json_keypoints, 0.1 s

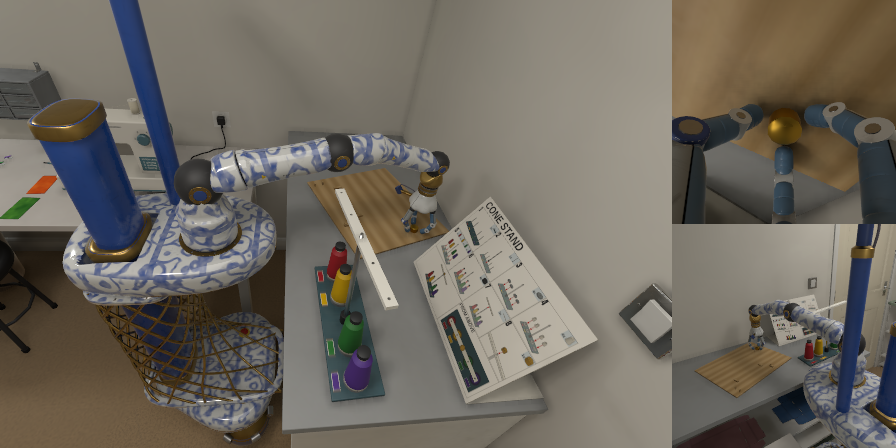R 698 142 876, 0 1 -100, 93 37 0, 41, tips 0 -29 147, 24 15 147, -25 14 147. Base. Camera 274 -671 1603, 13 74 -66, 99 -10 9
{"arm": {"points": [698.0, 141.0, 996.1, 669.4, 130.9, 876.0, 726.2, 153.3, 876.1], "thumb": [0.0, -28.7, 146.7], "index": [24.4, 14.5, 146.7], "middle": [-24.7, 14.3, 146.5]}, "base": [0.0, 0.0, 0.000]}

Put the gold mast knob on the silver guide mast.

{"arm": {"points": [697.9, 140.9, 996.3, 671.0, 131.5, 876.2, 724.5, 152.6, 876.3], "thumb": [0.0, -25.7, 146.7], "index": [22.4, 12.5, 146.7], "middle": [-22.7, 13.3, 146.5]}}
